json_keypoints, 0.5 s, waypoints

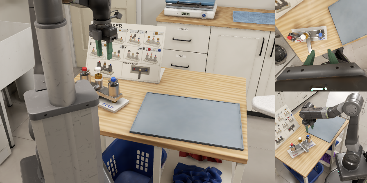R 390 -271 268, 0 0 -100, -88 -47 0, 44. Base. Camera -660 67 737, 78 -36 -51, -42 -91 0
{"arm": {"points": [389.0, -271.2, 387.9, 417.6, -256.1, 268.0, 361.6, -286.3, 267.7]}, "base": [0.0, 0.0, 0.000]}

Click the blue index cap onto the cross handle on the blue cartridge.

{"done": true}
